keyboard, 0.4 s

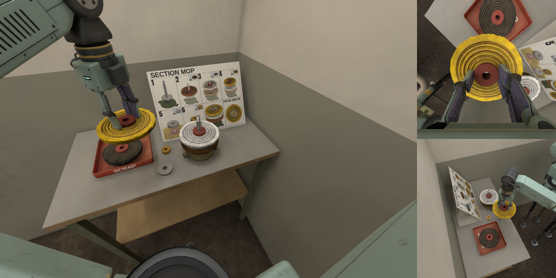R -228 242 348, -1 100 0, 35 1 94, 48. Camera 1315, 0 68 73, 100 0 0

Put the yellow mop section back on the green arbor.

> d85 f2 w45 x10
